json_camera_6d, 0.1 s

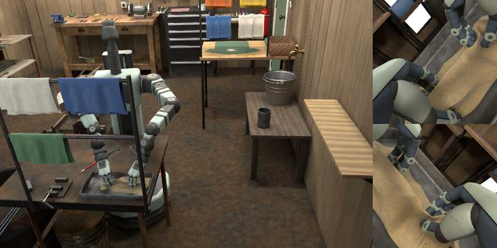R -360 283 1568, 26 87 43, 15 40 -90, 9, tips 14 30 103, 18 49 104, 3 54 105, -10 61 102. L -260 286 1560, -15 86 49, 35 -42 84, 37, tips 15 -4 104, 18 -54 106, 3 -53 106, -11 -47 102. Base. Camera 1724, -4 -88 -47
{"right": {"position": [-0.360, 0.283, 1.568], "rotation": [0.955, -0.297, 0.023, 0.147, 0.402, -0.904], "gripper": 0.009, "thumb": [0.014, 0.030, 0.103], "index": [0.018, 0.049, 0.104], "middle": [0.003, 0.054, 0.105], "ring": [-0.010, 0.061, 0.102]}, "left": {"position": [-0.260, 0.286, 1.560], "rotation": [-0.925, -0.297, 0.239, 0.351, -0.419, 0.838], "gripper": 0.037, "thumb": [0.015, -0.004, 0.104], "index": [0.018, -0.054, 0.106], "middle": [0.003, -0.053, 0.106], "ring": [-0.011, -0.047, 0.102]}, "base": [0.000, 0.000, 0.000]}

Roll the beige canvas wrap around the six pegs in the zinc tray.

{"right": {"position": [-0.361, 0.287, 1.570], "rotation": [0.956, -0.294, 0.022, 0.146, 0.409, -0.901], "gripper": 0.000, "thumb": [0.014, 0.039, 0.100], "index": [0.017, 0.045, 0.102], "middle": [0.003, 0.050, 0.103], "ring": [-0.010, 0.061, 0.102]}, "left": {"position": [-0.259, 0.290, 1.563], "rotation": [-0.925, -0.295, 0.240, 0.351, -0.422, 0.836], "gripper": 0.021, "thumb": [0.013, -0.018, 0.104], "index": [0.017, -0.046, 0.104], "middle": [0.003, -0.047, 0.105], "ring": [-0.011, -0.047, 0.102]}, "base": [0.000, 0.000, 0.000]}
